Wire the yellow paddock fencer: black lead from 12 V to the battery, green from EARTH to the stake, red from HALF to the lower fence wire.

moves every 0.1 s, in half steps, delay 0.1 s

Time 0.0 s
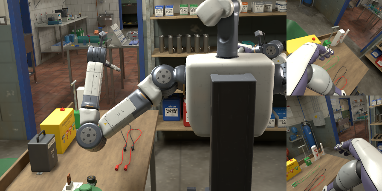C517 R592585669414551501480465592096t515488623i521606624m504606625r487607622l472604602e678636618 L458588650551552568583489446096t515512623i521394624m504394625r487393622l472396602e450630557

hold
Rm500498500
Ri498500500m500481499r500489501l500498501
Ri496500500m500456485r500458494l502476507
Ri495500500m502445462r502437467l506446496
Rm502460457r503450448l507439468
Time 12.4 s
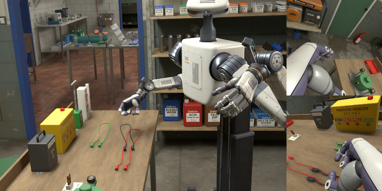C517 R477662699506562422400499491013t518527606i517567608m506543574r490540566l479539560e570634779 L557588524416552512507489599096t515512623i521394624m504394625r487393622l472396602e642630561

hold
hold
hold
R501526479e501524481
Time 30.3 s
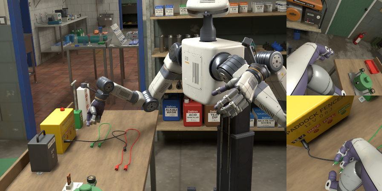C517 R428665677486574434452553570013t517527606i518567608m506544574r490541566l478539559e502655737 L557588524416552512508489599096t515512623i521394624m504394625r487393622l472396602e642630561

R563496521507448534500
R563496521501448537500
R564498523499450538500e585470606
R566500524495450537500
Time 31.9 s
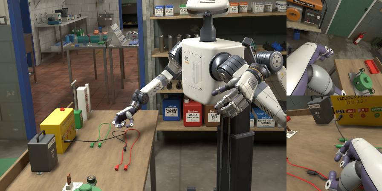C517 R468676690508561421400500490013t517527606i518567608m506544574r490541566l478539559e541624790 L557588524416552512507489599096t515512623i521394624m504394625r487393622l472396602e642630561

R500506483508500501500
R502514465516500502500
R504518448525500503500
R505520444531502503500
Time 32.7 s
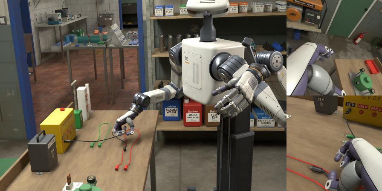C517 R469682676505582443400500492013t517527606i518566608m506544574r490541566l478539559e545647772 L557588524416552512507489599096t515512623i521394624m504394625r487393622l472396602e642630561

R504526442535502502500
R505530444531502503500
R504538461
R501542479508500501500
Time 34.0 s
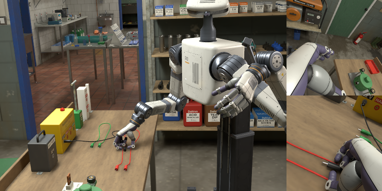C517 R470695665502593463400500493013t517527606i517566608m506544574r490541566l478539559e542661752 L557588524416552512507489599096t515512623i521394624m504394625r487393622l472396602e642630561

R502506494i501495500
Ri501495500
Ri501495500
Rt500502500i500495500
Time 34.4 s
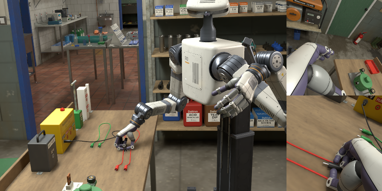C517 R470695664502593463400500494004t517532606i519560608m506544574r490541566l478539559e542662752 L557588524416552512507489599096t515512623i521394624m504394625r487393622l472396602e642630561

Ri499500500
R501502503t502511495i502489494m500500499r500500498l501500499
Rt504522487i505479486m500500497r500500497l501500497
Rt505529479i507473478
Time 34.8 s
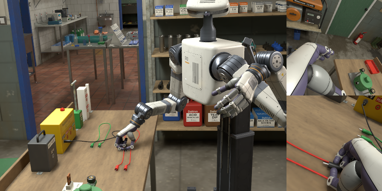C517 R470695664502593463400500493001t518534606i519558607m506544573r490541565l479539559e542661752 L557588524416552512507489599096t515512623i521394624m504394625r487393622l472396602e642630561

Rm500500497r500500497l501500497
Rt504529479i507473478m500500497r500500497
Ri507472477m500500497l500500498
R498496499m500500497r500500497l500500498
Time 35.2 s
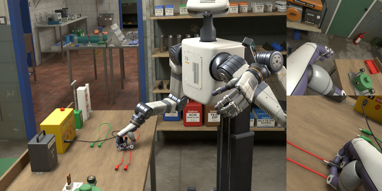C517 R471695664502593463400500493000t519536606i518558608m506544569r490540562l479539555e542661752 L557588524416552512507489599096t515512623i521394624m504394625r487393622l472396602e642630561

R498486499m500500497l500500498
R491464495499504497500
R483442489499510496500t504528478m500500497r500501497l500501498
R467428479498524489500
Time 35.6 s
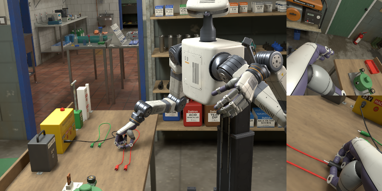C517 R470691664503593463400501495000t519537606i518558608m507544566r490540559l479540553e541662751 L557588524416552512507489599096t515512623i521394624m504394625r487393622l472396602e642630561

R453430470497540480500
R442438462494552475500m500501498r500501499l500501499
R439454458491558473500e436518372
R440464461488560474500e424500400
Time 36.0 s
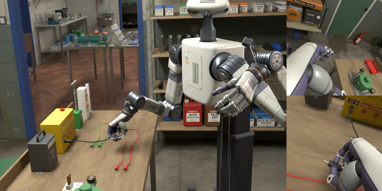C517 R461679658504591459403514521000t518537606i518558608m507545563r490542557l478541551e532667734 L557588524416552512507489599096t515512623i521394624m504394625r487393622l472396602e642630561

R441474463486560474500r499501499l500501500e412486432
R443480464483560477500e409476452
R445484465482560479500e416472463
R447488464480560480500e426470469
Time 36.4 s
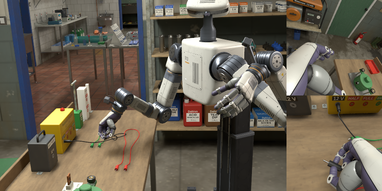C517 R449674650500586449423533554000t518537606i518558608m507545563r490543556l478542551e517665719 L557588524416552512507489599096t515512623i521394624m504394625r487393622l472396602e642630561

R448492462476560483500e434470472
R448498462475560487500e442470477
R449502460473560488500e450472480
R449506460472560490500e456472480
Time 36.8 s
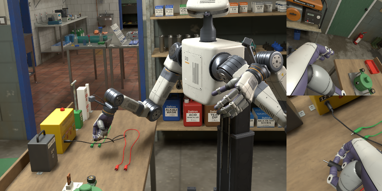C517 R439672642487578439453550573000t518537606i518558608m507545562r489543556l478542551e504660713 L557588524416552512507489599096t515512623i521394624m504394625r487393622l472396602e642630561

R450514456470560493500e463474478
R449518454471560498500e480484463
R446524450470560500500e497492444
R442526449471556502500
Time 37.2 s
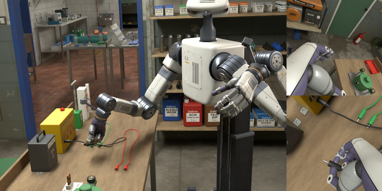C517 R428674634464566434485565574000t518537606i518558608m507545562r489543556l478542551e497655708 L557588524416552512507489599096t515512623i521394624m504394625r487393622l472396602e642630561

R437528451475552504500e511492423
R437526462483540505500
R441524476490524503500
R453516489495510502500
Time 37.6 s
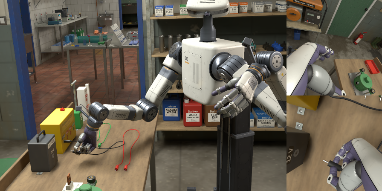C517 R415679625443556440505575565000t518537606i518558608m507545562r489543556l478542551e498653694 L557588524416552512507489599096t515512623i521394624m504394625r487393622l472396602e642630561

R475510497
hold
hold
hold
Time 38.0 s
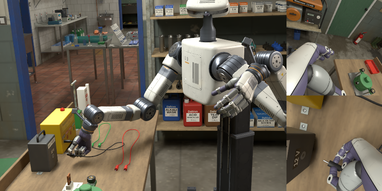C517 R411681625442555440507576564000t518537606i518558608m507545562r489543556l478542551e496651691 L557588524416552512507489599096t515512623i521394624m504394625r487393622l472396602e642630561

hold
R487502502499494496500
R473502503499486491500
R464502506498478487500
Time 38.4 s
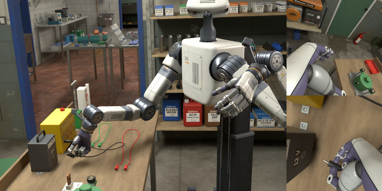C517 R410681625444556439506576564000t518537606i518558608m507545562r489543556l478542551e495651691 L557588524416552512507489599096t515512623i521394624m504394625r487393622l472396602e642630561

R464504504498476482500
R466502505498476482500
R467500503498478487500
R471500504499486491500
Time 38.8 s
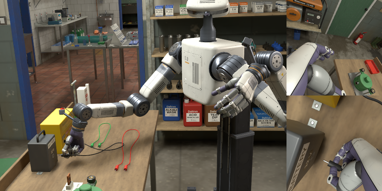C517 R404682625460560431504577564000t518537606i518558608m507545562r489543556l478542551e488644690 L557588524416552512507489599096t515512623i521394624m504394625r487393622l472396602e642630561

R473502503500492494500
R480502501
R483500500
R487500500
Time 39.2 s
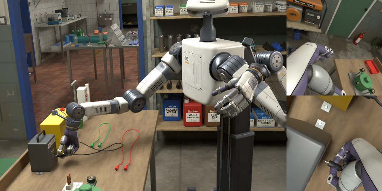C517 R399682625466561429504577564000t518537606i518558608m507545562r489543556l478542551e483638689 L557588524416552512507489599096t515512623i521394624m504394625r487393622l472396602e642630561

R489500502
R489500500
R489498500
R491498501
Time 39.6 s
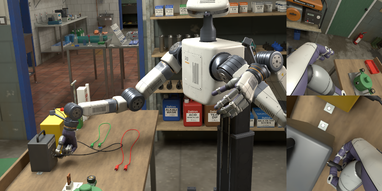C517 R397682625466562429504577564000t518537606i518558608m507545562r489543556l478542551e482636688 L557588524416552512507489599096t515512623i521394624m504394625r487393622l472396602e642630561

hold
R494498500
hold
hold
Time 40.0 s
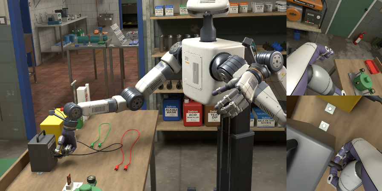C517 R396682625466561429504577564000t518537606i518559608m507545562r489543556l478542551e482635687 L557588524416552512507489599096t515512623i521394624m504394625r487393622l472396602e642630561

hold
R494496500
R487496500499502497500
R481494499499504496500
R477492498499506496500i508470475
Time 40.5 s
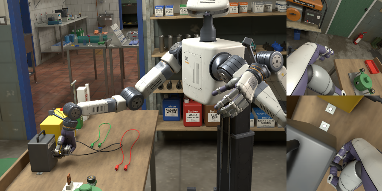C517 R396682625466562429505577564000t518537606i518559608m507545562r489543556l478542551e481634687 L557588524416552512507489599096t515512623i521394624m504394625r487393622l472396602e642630561

R475492497499506496500
R475490497499504497500
R475490499
R477490498
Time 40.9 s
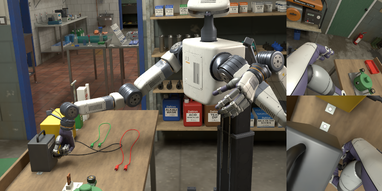C517 R394682625466563430510576564000t517539605i518561608m507545562r489543556l478542551e479629684 L557588524416552512507489599096t515512623i521394624m504394625r487393622l472396602e642630561

R479490499499500502500
hold
hold
hold
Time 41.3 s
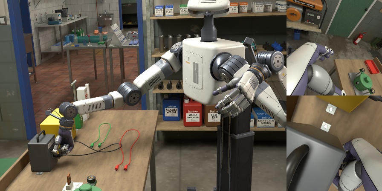C517 R394682625466563430511576564000t515540605i518562608m507545562r489543556l478542551e478628683 L558588524415552512507489599096t515512623i521394624m504394625r487393622l472396602e642630561

R489494502501498504500
R495498502500496506500
R501500504500494506500
R504500506
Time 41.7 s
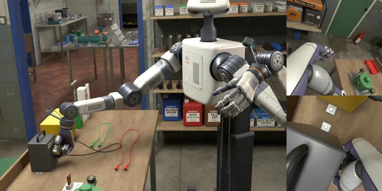C517 R394682625466563430510576564000t516540605i518562608m507545562r489543556l478542551e479630684 L557588524416552512507489599096t515512623i521394624m504394625r487393622l472396602e642630561

R504500506501496503500
hold
hold
hold
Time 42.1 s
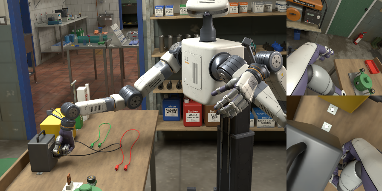C517 R394682625466562429506577564000t517540605i518561608m507545562r489543556l478542551e480632686 L557588524416552512507489599096t515512623i521394624m504394625r487393622l472396602e642630561

R501500504t502514490i504481490
R498500506t499500500i500499500
Rt500498500i500502500
R499498504t500497500i499505500
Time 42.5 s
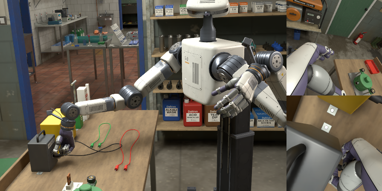C517 R394682626466562429506576564001t517537606i518561609m507545562r489543556l478542551e480632686 L557588524416552512507489599096t515512623i521394624m504394625r487393622l472396602e642630561

Rt501490501i499508499m500499503r500499502l500499501
Rt501489502m500499507r501497503l501498505
Rt500493501i500501499m500499508r500498506l500499503
Rt500498500i500498500m500500506r500499504l501499505
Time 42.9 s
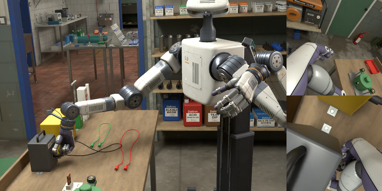C517 R394682626466562429506576564014t517528607i517569608m507544567r490540559l478540554e480632686 L557588524416552512507489599096t515512623i521394624m504394625r487393622l472396602e642630561

Rm500500505l501499504
R505496504r500500502
R513488511r500500502l500499502
R528474521r500500502
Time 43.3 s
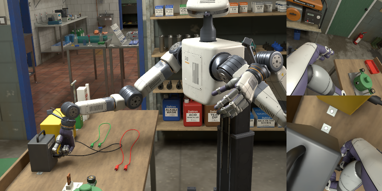C517 R395681627466562429506576564013t517527607i517567608m507543573r490540563l479539558e480633686 L557588524416552512507489599096t515512623i521394624m504394625r487393622l472396602e642630561

R547458528500498500500r500500502l500500501e523548547
R562444533505490504500r500500502
R574440536513476511500
R573450544521466518500e520540573
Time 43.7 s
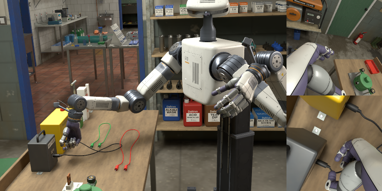C517 R404673632468563429503575566013t517527607i517567608m507544574r490540565l478539559e484641694 L557588524416552512508489599096t515512623i521394624m504394625r487393622l472396602e642630561

R564468558526458522500e513532592
R551484570525454524500e513524605
R542494577522452527500
R538498578519454528500
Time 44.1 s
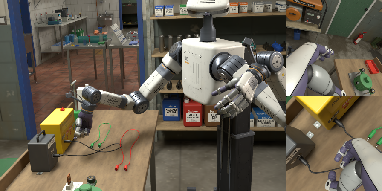C517 R416667643476570432473562573013t517527607i517567608m507544574r490540566l478539559e487648710 L557588524416552512508489599096t515512623i521394624m504394625r487393622l472396602e642630561

R535500574518454532500
R533500574515452533500
R531504573511452534500
R529506577508452535500
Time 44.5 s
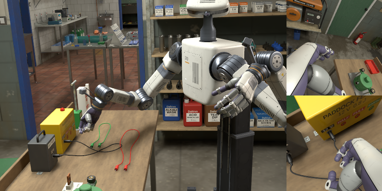C517 R423667658482573434439545566013t517527607i517567608m507544574r490540566l478539559e493650732 L557588524416552512508489599096t515512623i521394624m504394625r487393622l472396602e642630561

R529506577504454536500e557468640
R529508579501454537500
R531510579497454537500
R531516584495454537500
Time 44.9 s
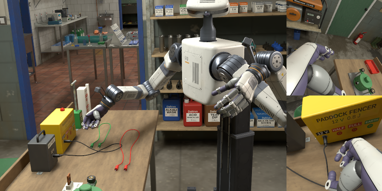C517 R428669673485571431414525544013t517527607i517567608m507544574r490540566l478539559e504645758 L557588524416552512508489599096t515512623i521394624m504394625r487393622l472396602e642630561

R532522586491456535500
R531530584489458530500
R529540579489464526500
R522548563491474520500
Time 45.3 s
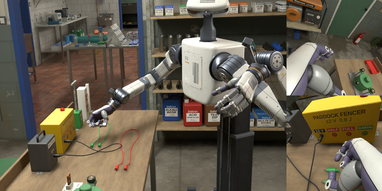C517 R435673689492565424402506516013t517527607i517567608m507544574r490540566l478539559e516629781 L557588524416552512508489599096t515512623i521394624m504394625r487393622l472396602e642630561

R515552540494486511500
R508542520
R504522506
hold
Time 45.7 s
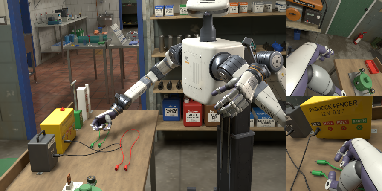C517 R437682696494562422400500507013t517527607i517567608m507544574r490540566l478539559e520623786 L557588524416552512507489599096t515512623i521394624m504394625r487393622l472396602e642630561

R500500500
hold
R499500497
R498504482509500503500
R499506468519500505500
